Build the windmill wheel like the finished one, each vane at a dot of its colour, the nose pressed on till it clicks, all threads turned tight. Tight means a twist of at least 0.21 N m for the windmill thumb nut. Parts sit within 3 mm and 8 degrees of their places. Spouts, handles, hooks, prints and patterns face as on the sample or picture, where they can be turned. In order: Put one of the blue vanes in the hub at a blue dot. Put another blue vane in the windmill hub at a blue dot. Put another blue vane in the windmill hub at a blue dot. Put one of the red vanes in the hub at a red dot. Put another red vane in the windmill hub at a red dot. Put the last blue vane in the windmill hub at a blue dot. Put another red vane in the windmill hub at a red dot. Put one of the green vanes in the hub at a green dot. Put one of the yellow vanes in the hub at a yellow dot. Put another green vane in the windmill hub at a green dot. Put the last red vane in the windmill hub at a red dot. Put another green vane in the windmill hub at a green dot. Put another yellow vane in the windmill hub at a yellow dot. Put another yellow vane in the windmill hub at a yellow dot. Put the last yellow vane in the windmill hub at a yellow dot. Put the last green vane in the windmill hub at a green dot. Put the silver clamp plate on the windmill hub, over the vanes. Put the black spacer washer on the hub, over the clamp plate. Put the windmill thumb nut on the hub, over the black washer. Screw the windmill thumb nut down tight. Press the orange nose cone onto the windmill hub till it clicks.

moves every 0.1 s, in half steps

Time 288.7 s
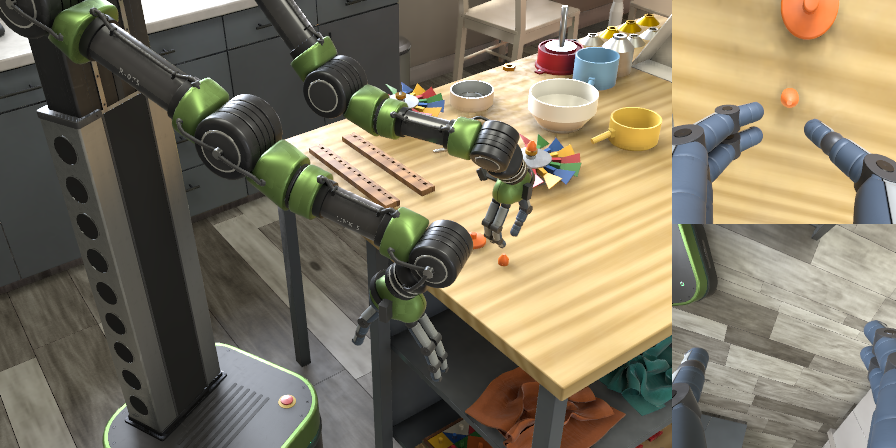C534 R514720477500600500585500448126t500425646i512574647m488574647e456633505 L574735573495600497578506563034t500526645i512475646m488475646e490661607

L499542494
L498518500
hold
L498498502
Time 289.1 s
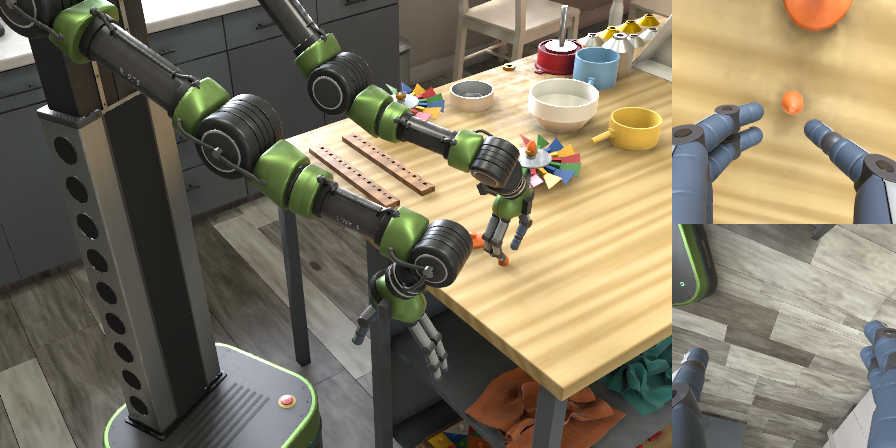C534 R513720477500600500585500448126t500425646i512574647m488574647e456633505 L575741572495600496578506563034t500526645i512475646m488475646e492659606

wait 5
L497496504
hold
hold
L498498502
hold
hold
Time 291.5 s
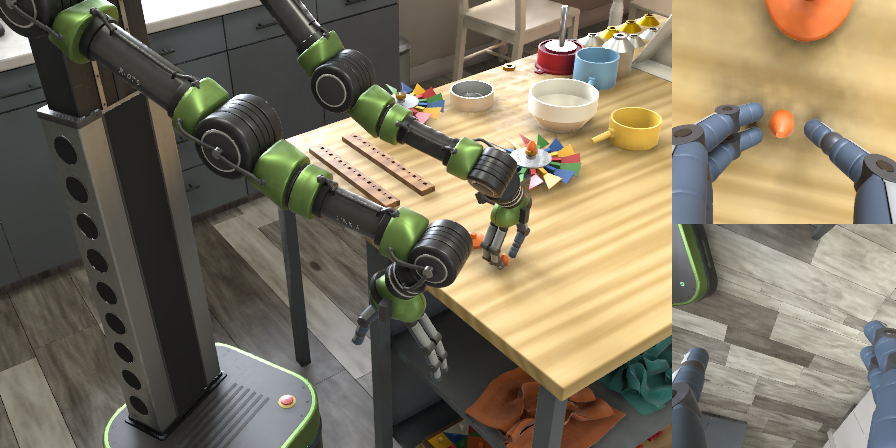C534 R513720477500600500585500448126t500425646i512574647m488574647e456633505 L575748575495600496578506563034t500526645i512475646m488475646e494658606

hold
Li500504500
Lt500496500i500504500m500504500
Li500504500
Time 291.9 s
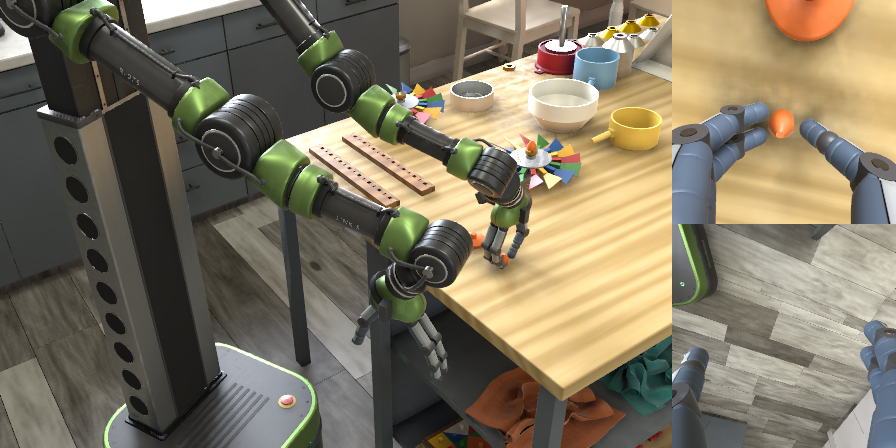C534 R513720477500600500585500448126t500425646i512574647m488574647e456633505 L575748575495600496578506563025t500522645i512479646m488479646e494658606

Lt500496500i500504500m500504500
Lt500496500i500504500m500504500
Li500504500
Lt500496500i500504500m500504500
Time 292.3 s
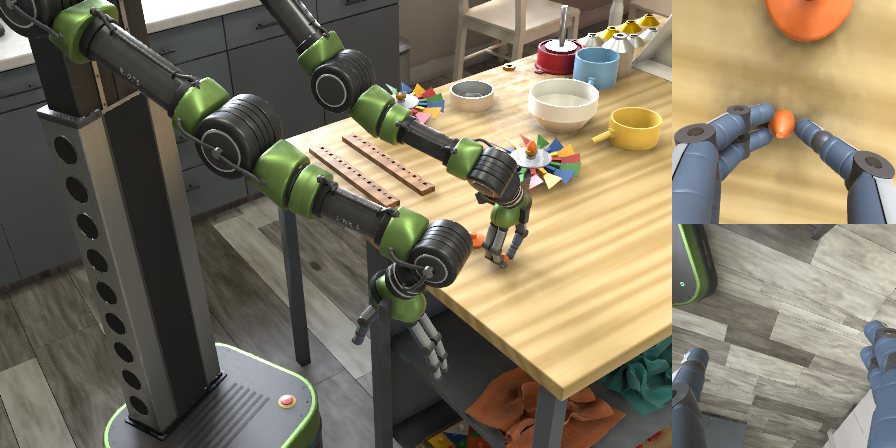C534 R513720477500600500585500448126t500425646i512574647m488574647e456633505 L575748575495600496578506563017t500517645i512484646m488483646e494658606

Lt500501500i500505500m500504500
Li500499500m500501500
Lt500495498i500503498m500502499
Lt500487496i500507497m500506498
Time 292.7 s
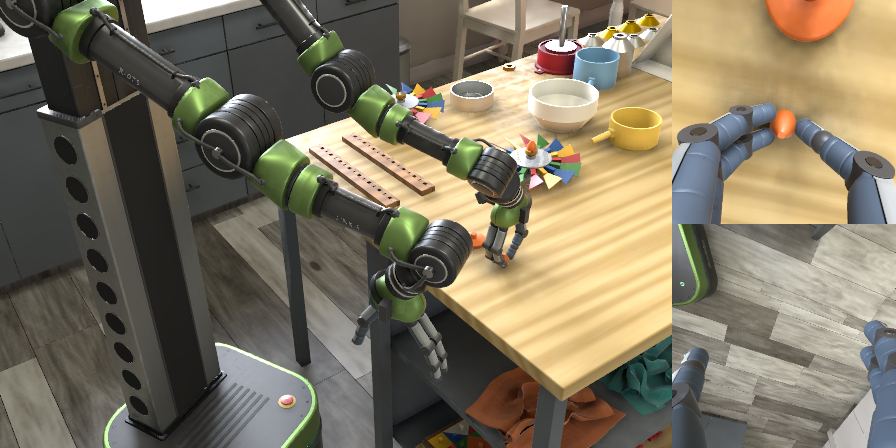C534 R513720477500600500585500448126t500425646i512574647m488574647e456633505 L575748575495600496578506563014t500517645i512485646m488485646e494658606

Lt500483493i500512496m500510496
Li500512496m500511496
Lt500487494
Li500513495m500512495
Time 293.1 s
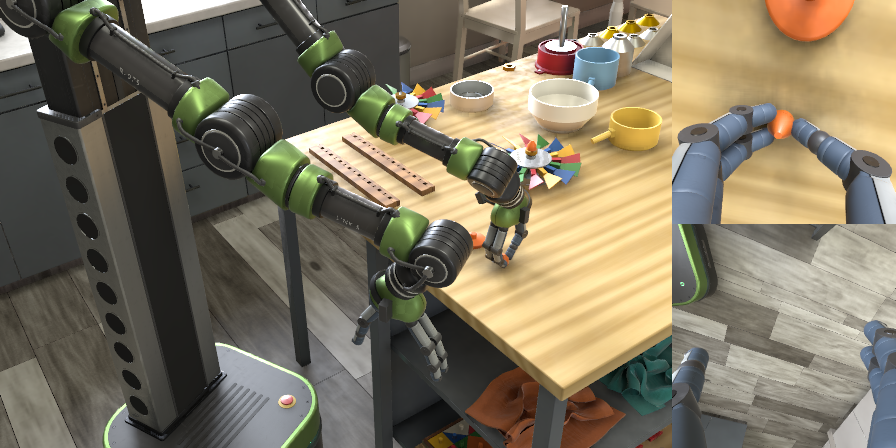C534 R513720477500600500585500448126t500425646i512574647m488574647e456633505 L575748575495600496578506563012t500514644i512485646m488485646e494658606

hold
hold
L498494502
L498488502
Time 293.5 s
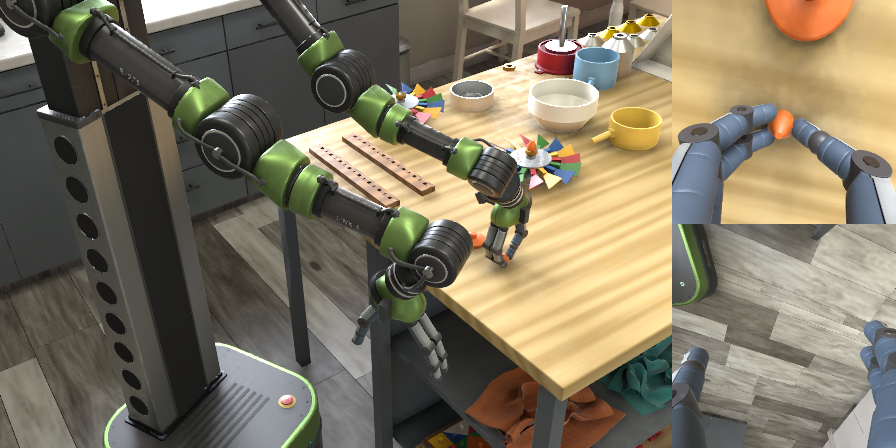C534 R513720477500600500585500448126t500425646i512574647m488574647e456633505 L575748575495600496578506563012t500514644i512486646m488485646e494658606

L498470502
L495450505
L491426519
L487410536500498500500
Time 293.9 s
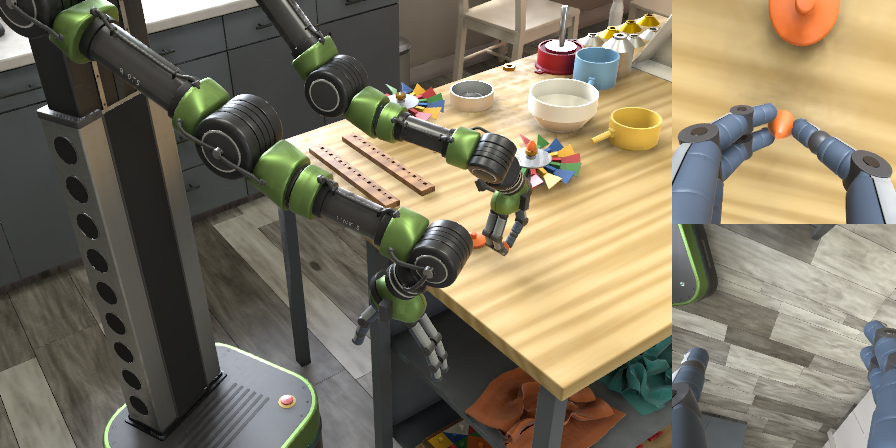C534 R514720477500600500585500448126t500425646i512574647m488574647e456633505 L574739577496600496578506563012t500514644i512486646m488485646e490662608

L480404566500496500500
L474406591500494500500
L468424612500492502500
L464444622500490502500
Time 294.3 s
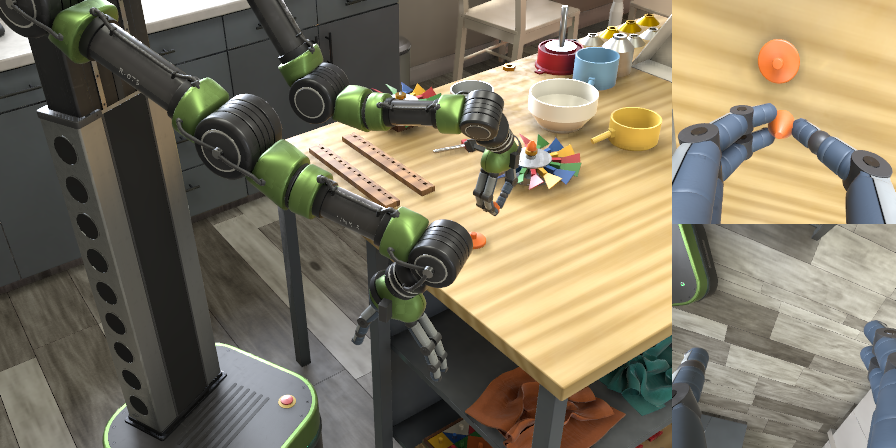C534 R513720477500600500585500448126t500425646i512574647m488574647e456633505 L570724592496600496575506566012t500514644i512486646m488485646e481669617

L463468628500490502500
L463484628500490500500
L465494628502492500500
L465498628502492500500
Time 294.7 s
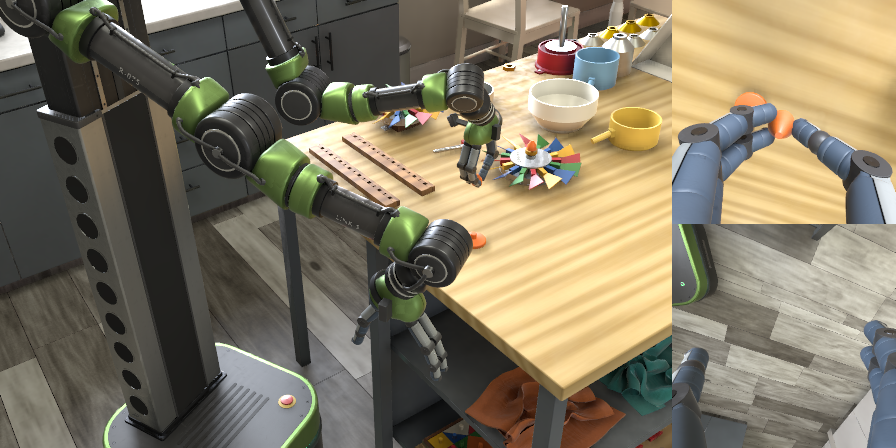C534 R513720477500600500585500448126t500425646i512574647m488574647e456633505 L564721614496600495571506570012t500514644i512486646m488485646e472675627

L465500628502490500500
L463500626500490500500
L463500626500490500500
L463498628502490500500
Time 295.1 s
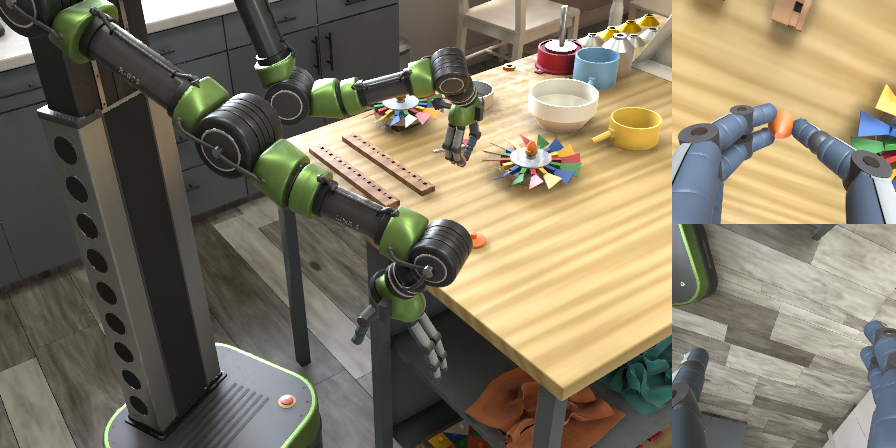C534 R513720477500600500585500448126t500425646i512574647m488574647e456633505 L558721637496600495567507574012t500514644i512486646m488485646e464678634

L463498628502492500500
L463498626502492498500
L463498626502490498500
L463498626502490500500
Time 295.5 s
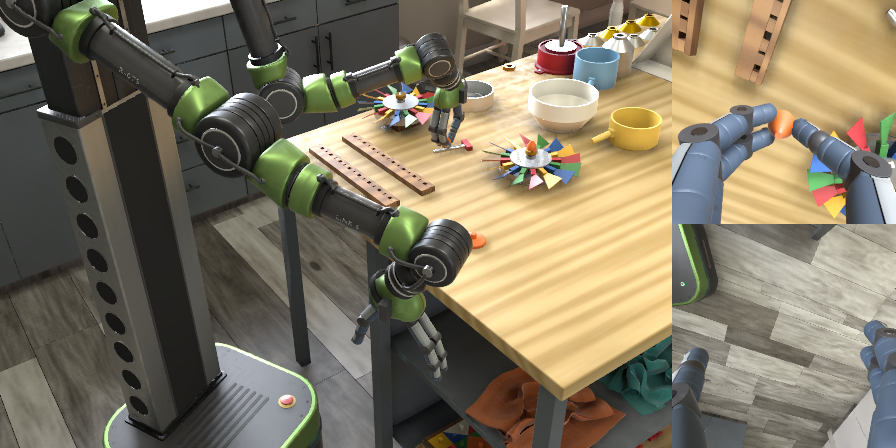C534 R513720477500600500585500448126t500425646i512574647m488574647e456633505 L552721659497600495563506578012t500514644i512486646m488485646e458679638

L463498626500490500500
L465498626500492500500
L465500626502492500500
L465498628502490500500t500488495
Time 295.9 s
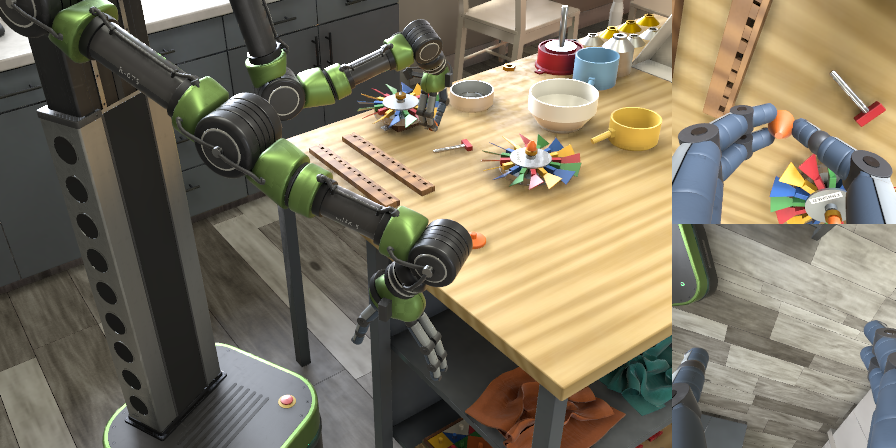C534 R513720477500600500585500448126t500425646i512574647m488574647e456633505 L546721681496600495559506581012t500514644i512486646m488485646e457679641

L463498628502490500500
L463498626502490498500
L462498625502490498500
L463498626502490498500
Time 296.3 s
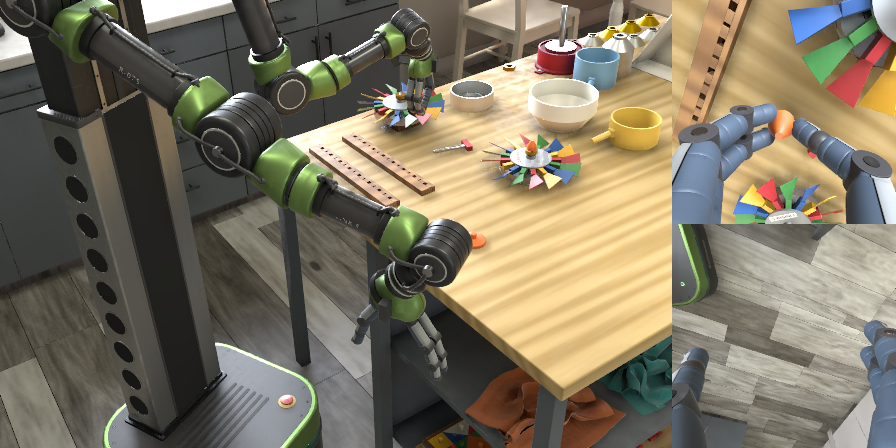C534 R513720477500600500585500448126t500425646i512574647m488574647e456633505 L540721703497600495553506584012t500514644i512486646m488485646e459678646

L463496626502490500500
L463498626500492500500
L463498626500492500500
L464498622502492500500
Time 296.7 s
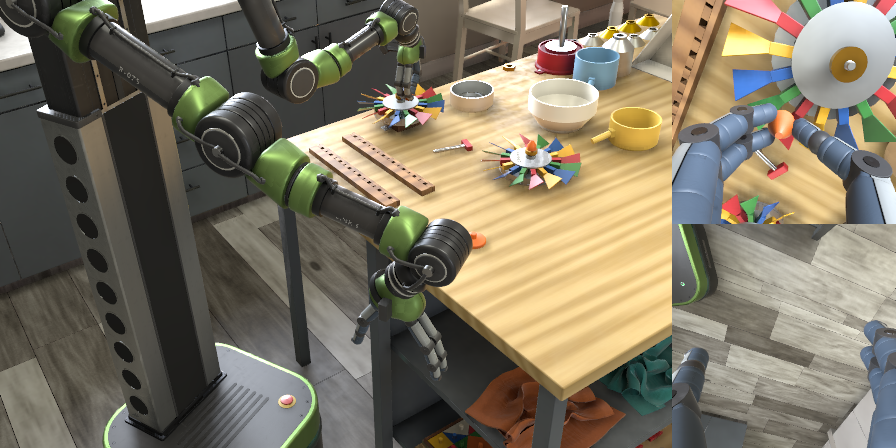C534 R513720477500600500585500448126t500425646i512574647m488574647e456633505 L534721725497600494549506587012t500514644i512486646m488485646e462676655

L469498606502490500500
L472496587502490500500
L482496558502490498500
L488496532502492498500
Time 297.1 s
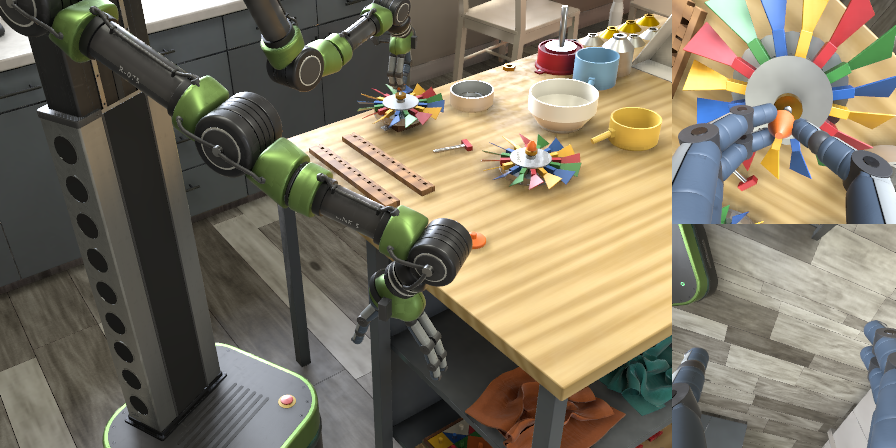C534 R513720477500600500585500448126t500425646i512574647m488574647e456633505 L530721740498600495544506590012t500514644i512486646m488485646e465673663

L494500511500492500500
L497502504500494500500
hold
L498504500502498500500
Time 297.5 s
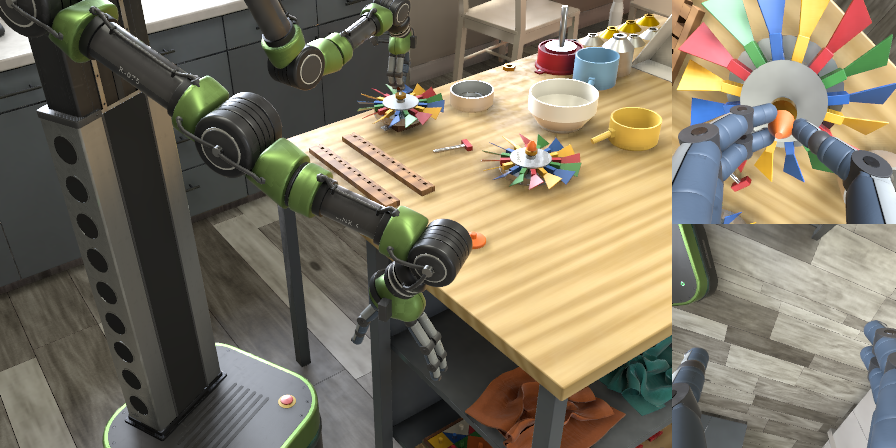C534 R513720477500600500585500448126t500425646i512574647m488574647e456633505 L530722741498600495541506591012t500514644i512486646m488485646e466673664

hold
hold
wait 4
L496498497
hold
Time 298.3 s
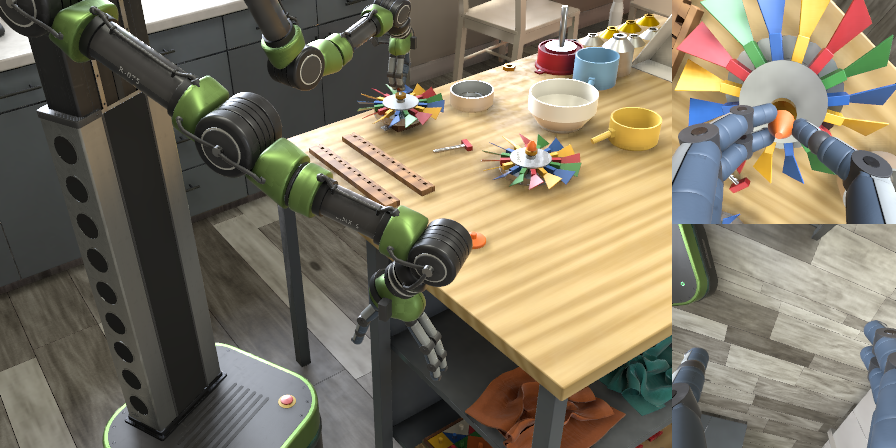C534 R513720477500600500585500448126t500425646i512574647m488574647e456633505 L530722741498600495540505591012t500514644i512486646m488485646e466673664

hold
hold
L498500500498500502500
L498504500495498503500
L498506500
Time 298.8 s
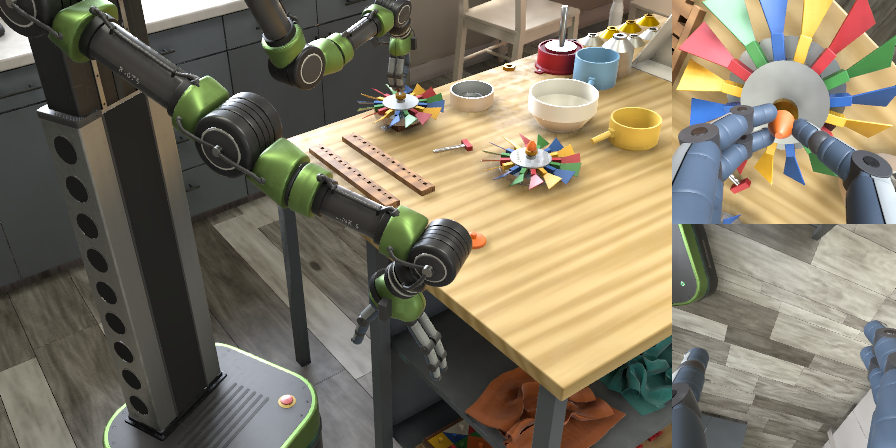C534 R513720477500600500585500448126t500425646i512574647m488574647e456633505 L530723740496600494540507591012t500514644i512486646m488485646e466673664

L496508499t500489496i500513495m500512495
L496510499
L496508499
L498506500
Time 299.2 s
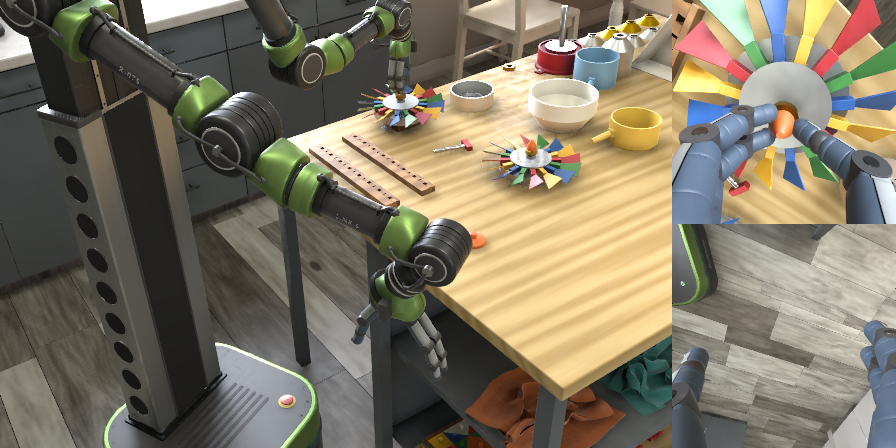C534 R513720477500600500585500448126t500425646i512574647m488574647e456633505 L530725740496600493540508592012t500515644i512486646m488486645e467672665

hold
hold
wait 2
L496500499t500479490i500518491m500518492
L496504499t500471484i500525487m500525488
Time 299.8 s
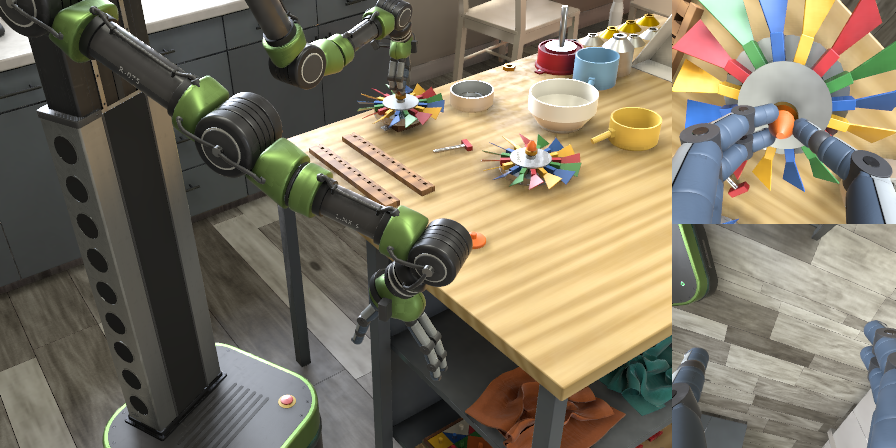C534 R513720477500600500585500448126t500425646i512574647m488574647e456633505 L530725741496600493540508592011t500515644i512487646m488486645e467672665

L496508499t500470483m500525487
L496512499
L496516499
L496520499
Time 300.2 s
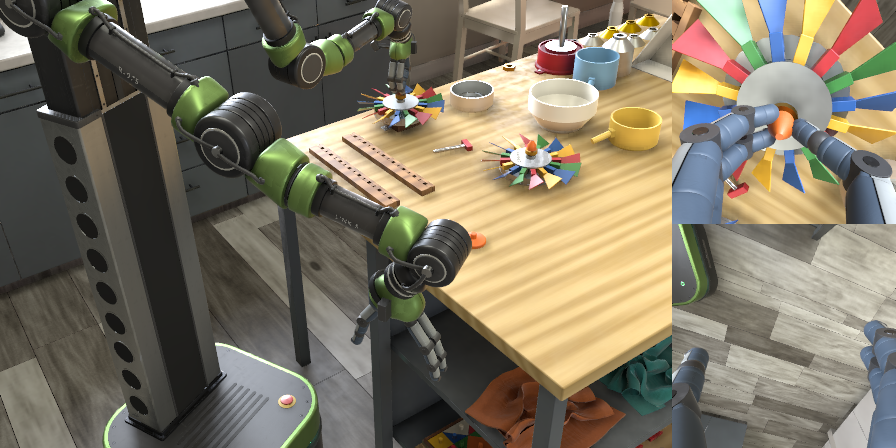C534 R513720477500600500585500448126t500425646i512574647m488574647e456633505 L530726741496600494540507592010t500514644i512487645m488486645e467672665

L496524499
L496526499
L496526499t500470482i500524488m500524489
L496528499
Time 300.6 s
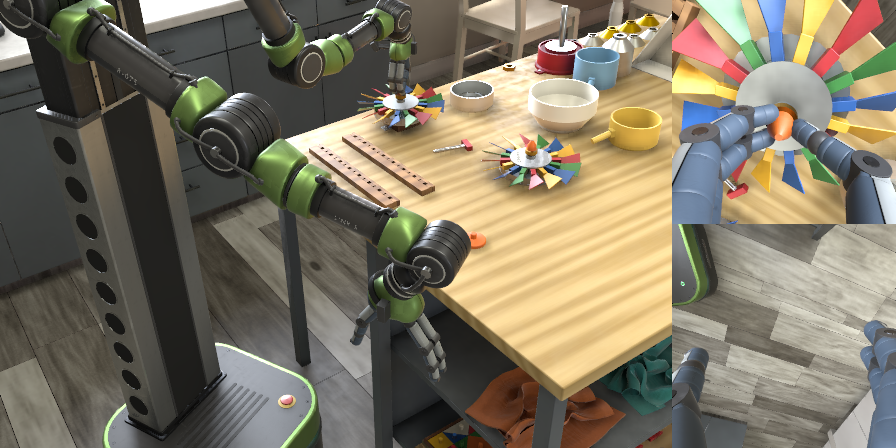C534 R513720477500600500585500448126t500425646i512574647m488574647e456633505 L530726741497600494540507592010t500513643i512487645m488486645e467672665

hold
hold
L496518497
L496510497
L496504497
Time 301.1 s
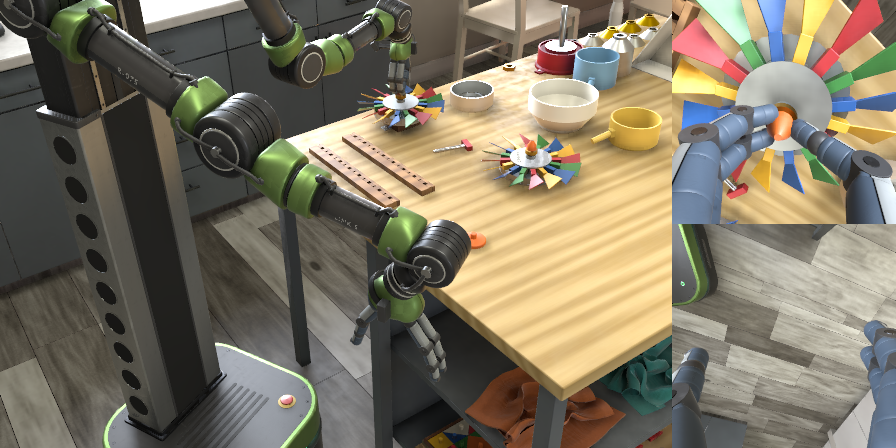C534 R513720477500600500585500448126t500425646i512574647m488574647e456633505 L530726741496600494540507592010t500513643i512487645m488485645e467672665

L496498497
L494496499
L494494499
hold
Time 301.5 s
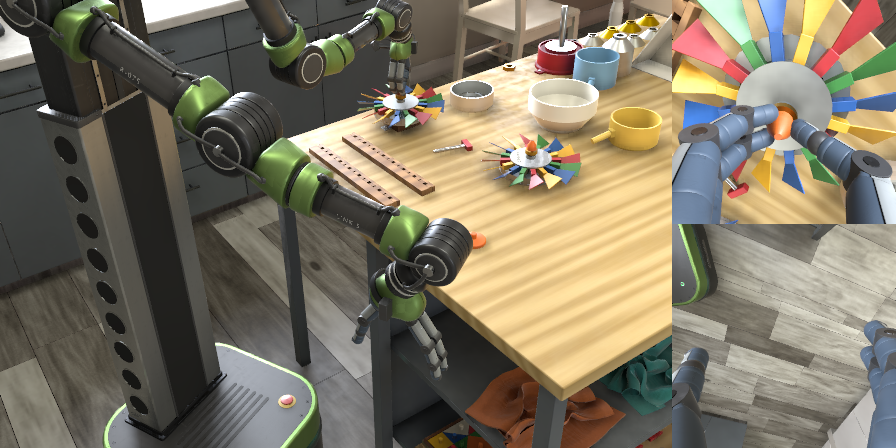C534 R513720477500600500585500448126t500425646i512574647m488574647e456633505 L530726741496600493540508592010t500513643i512487645m488485645e467672665

hold
L496496497t500477488i500519492m500519492
Lt500492497i500507498m500507498
Lt500501500i500499500m500499500
L496496499t500502500i500498500m500498500
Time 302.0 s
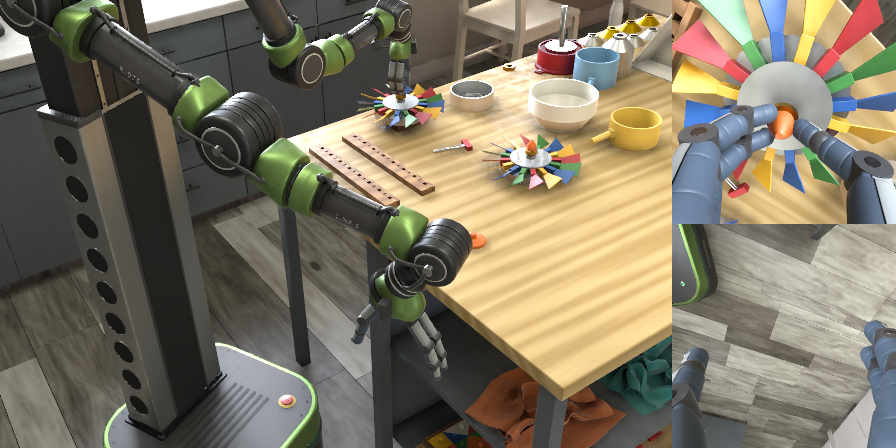C534 R513720477500600500585500448126t500425646i512574647m488574647e456633505 L530726740496600493540508592014t500516644i512486646m488484646e467672665

L496490499t500502500i500497500m500497500
L496478499t500503500i500496500m500496500
L498454500t500514500i500486500m500486500
L496430497t500523501i500478501m500479501
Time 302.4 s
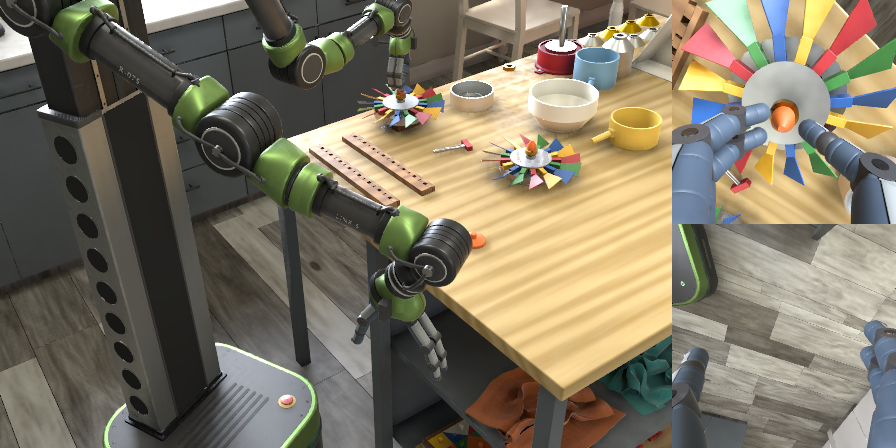C534 R513720477500600500585500448126t500425646i512574647m488574647e456633505 L530721740496600493540508592032t500525644i512477646m488475646e467672665

L488410488502500498500t500527501i500473501m500474501
L478402474505500497500t500528501i500472501m500473501
L463402457507500495500t500526500i500473500m500474500
L455408447509502495500
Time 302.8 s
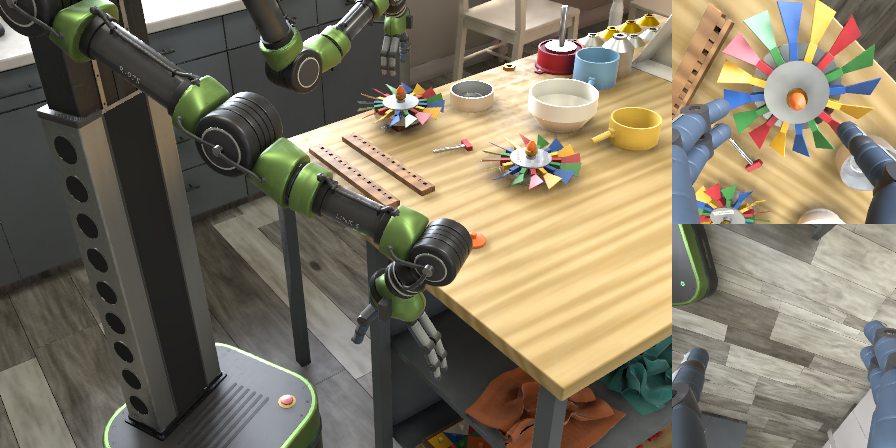C534 R513720477500600500585500448126t500425646i512574647m488574647e456633505 L526705736498600497540504592098t500559646i512443648m488443647e465674662

L458430452507500495500i500490499
L469454466505500497500
L485478483
L493492495
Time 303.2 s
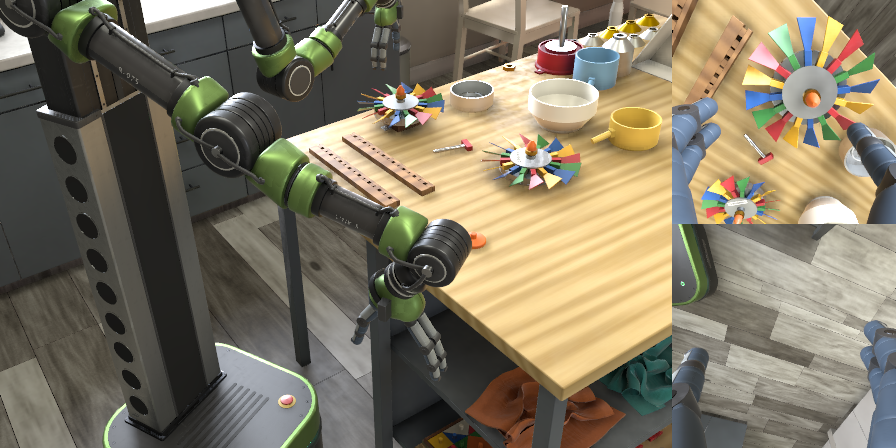C534 R513720477500600500585500448126t500425646i512574647m488574647e456633505 L522697730500600500540500592109t500564645i512437647m488438647e460676657

hold
hold
hold
hold
hold
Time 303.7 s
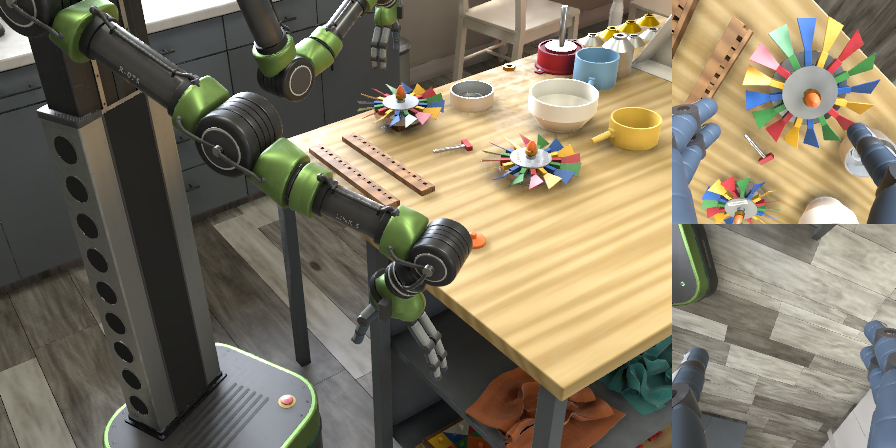C534 R513720477500600500585500448126t500425646i512574647m488574647e456633505 L522697730500600500540500592109t500564645i512437647m488438647e460676657

hold
L498498500
hold
hold
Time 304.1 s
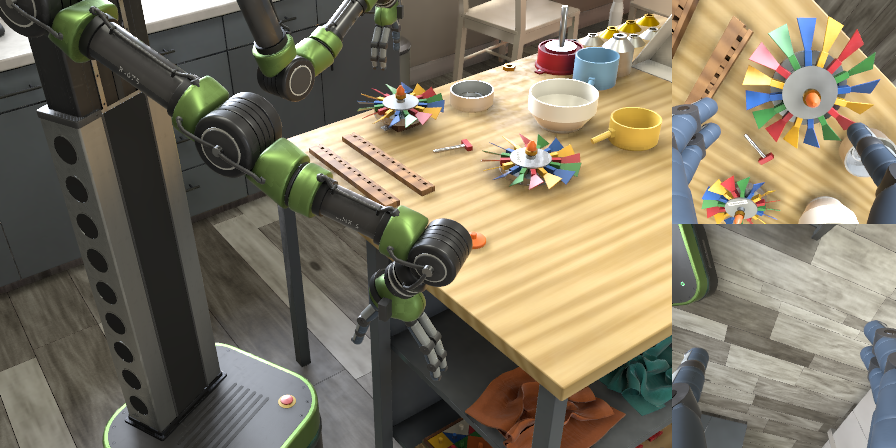C534 R513720477500600500585500448126t500425646i512574647m488574647e456633505 L522697730500600500540500592109t500564645i512437647m488438647e460676657

hold
hold
hold
hold
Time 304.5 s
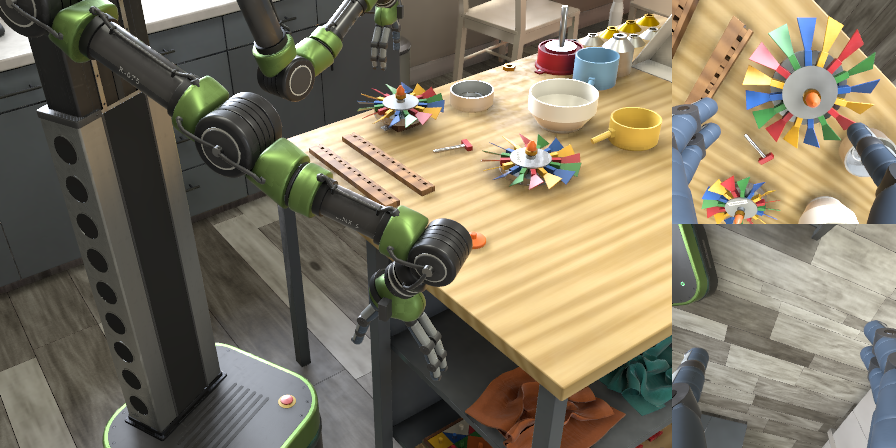C534 R513720477500600500585500448126t500425646i512574647m488574647e456633505 L522697730500600500540500592109t500564645i512437647m488438647e460676657

done
